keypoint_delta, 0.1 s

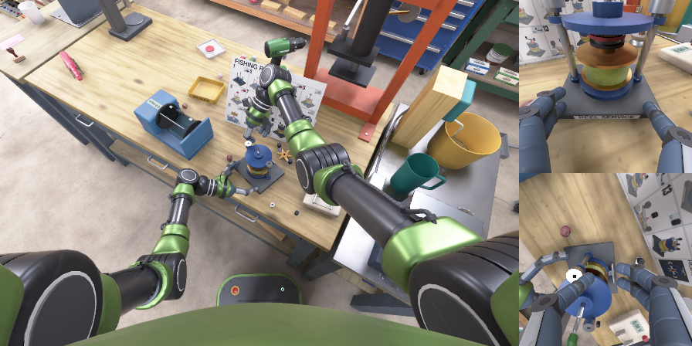R -6 754 548, 0 100 0, 76 0 66, 30, tips 0 -24 145, 12 23 147, -12 23 146. L -54 868 436, 67 45 59, 63 7 -78, 109, tips 0 63 146, 12 -63 147, -12 -64 147. Base. Camera 1802, 0 89 46, 100 0 0

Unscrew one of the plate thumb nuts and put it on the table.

R471501504501500501501500501t500499500i500500500m500500500 L501509498501506495496502502t500501500i500500500m500501500 B500500500
